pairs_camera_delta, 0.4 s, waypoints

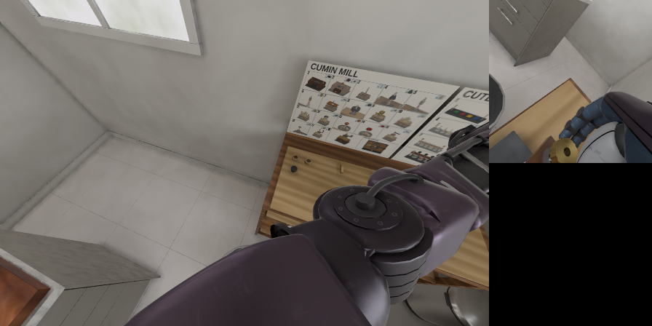R 390 166 646, 0 54 84, -98 -15 10, 21, tips 12 20 105, 19 54 105, 5 53 105, -9 36 47, -18 35 43. Base. Head -30 57. Camera 765, 0 -54 -84

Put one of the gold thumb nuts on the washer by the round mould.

position x=+0 y=+4 z=+6 rotation rx=+0.0 ry=+0.1 rz=-0.1 grip=-15 thumb thumb_x=+1 thumb_y=+16 thumb_z=-4 index index_x=+0 index_y=-8 index_z=-3 middle middle_x=+0 middle_y=-7 middle_z=-3 ring ring_x=+0 ring_y=-1 ring_z=+0 little little_x=+0 little_y=+0 little_z=+0 | base forward=+0 left=+0 turn_left=+0.0
